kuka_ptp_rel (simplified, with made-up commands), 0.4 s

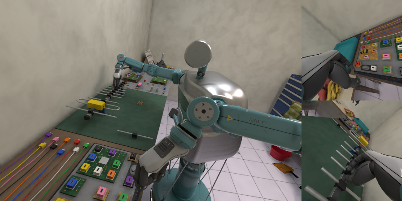R joints 87 54 -52 48 103 -97 -81, 574 -450 899, 1 0 -100, 26 97 0, 12, tips 15 34 124, 23 61 125, 6 61 125. L joints 61 120 -33 131 86 -68 58, 385 471 1016, 0 0 -100, -86 -50 0, 21, tips 15 -22 124, 15 -72 125, 7 -43 74. Torso joints 192. Base. Camera 451 733 1376, -12 -89 -44, -99 7 14

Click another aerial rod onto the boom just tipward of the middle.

R: PTP_REL {A1 -1.87, A2 -0.85, A3 0.17, A4 -1.90, A5 -0.24, A6 1.37, A7 -2.23}
R: GRIP(0.0)
R: SET_thumb({thumb_x 2.6, thumb_y 21.2, thumb_z -7.2})
R: SET_index({index_x -1.3, index_y -9.9, index_z -3.6})
R: SET_middle({middle_x 0.0, middle_y -9.7, middle_z -4.6})
L: PTP_REL {A1 -0.69, A2 -0.53, A3 1.06, A4 -0.01, A5 -0.16, A6 -0.67, A7 0.50}
L: GRIP(20.6)
